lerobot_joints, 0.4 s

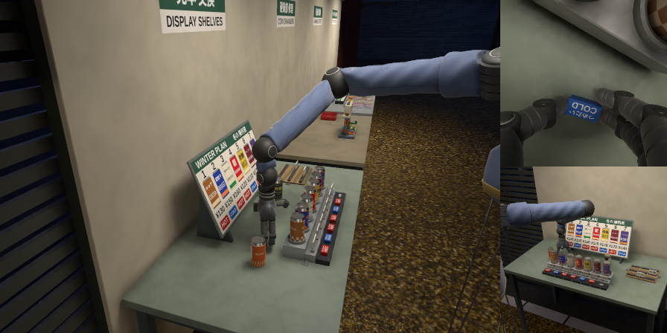R joints 69 71 -97 93 -64 -9 36, 633 -623 27, 0 0 -100, 27 96 0, 38, tips 0 -33 177, 15 24 178, -15 32 178. Torso joints 906. Base. Camera 1082 433 797, -32 -87 -38, -94 35 -1
{"j1.pos": 69.1, "j2.pos": 71.0, "j3.pos": -96.5, "j4.pos": 93.1, "j5.pos": -63.8, "j6.pos": -8.7, "j7.pos": 36.3, "grip.pos": 25, "thumb_x.pos": 0.0, "thumb_y.pos": -32.8, "thumb_z.pos": 176.8, "index_x.pos": 15.2, "index_y.pos": 23.7, "index_z.pos": 177.6, "middle_x.pos": -15.2, "middle_y.pos": 31.8, "middle_z.pos": 178.2, "t1.pos": 906.2, "forward.pos": 0.0, "left.pos": 0.0, "turn_left.pos": 0.0}

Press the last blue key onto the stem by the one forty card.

{"j1.pos": 69.0, "j2.pos": 71.0, "j3.pos": -96.6, "j4.pos": 93.1, "j5.pos": -63.7, "j6.pos": -8.7, "j7.pos": 36.2, "grip.pos": 6, "thumb_x.pos": 0.0, "thumb_y.pos": -4.6, "thumb_z.pos": 166.1, "index_x.pos": 15.2, "index_y.pos": 5.8, "index_z.pos": 171.0, "middle_x.pos": -15.2, "middle_y.pos": 7.6, "middle_z.pos": 170.1, "t1.pos": 906.2, "forward.pos": 0.0, "left.pos": 0.0, "turn_left.pos": 0.0}
